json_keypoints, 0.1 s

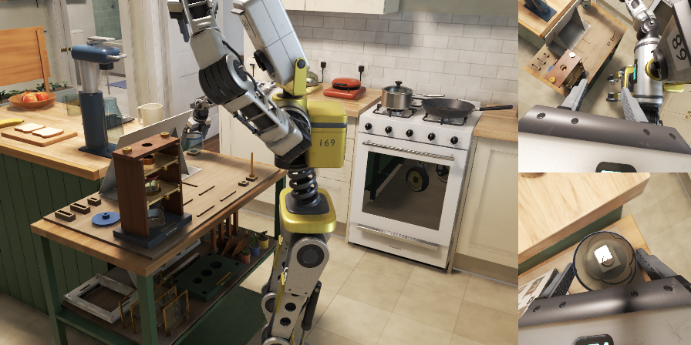R 437 -734 89, 30 -30 -91, -71 -71 0, 109. L 285 120 656, -7 -57 -82, -99 13 0, 60. Base. Camera 130 1378 804, 0 -92 -38, -100 0 1
{"right": {"points": [401.3, -698.4, 198.1, 482.9, -688.1, 89.5, 391.8, -779.6, 89.1]}, "left": {"points": [293.2, 188.0, 754.3, 245.2, 125.0, 655.8, 324.2, 114.9, 656.0]}, "base": [0.0, 0.0, 0.000]}

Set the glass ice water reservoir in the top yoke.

{"right": {"points": [403.1, -699.7, 193.8, 484.7, -689.6, 85.2, 393.6, -781.1, 84.9]}, "left": {"points": [293.1, 188.0, 754.5, 245.0, 125.2, 655.8, 323.9, 115.0, 656.0]}}
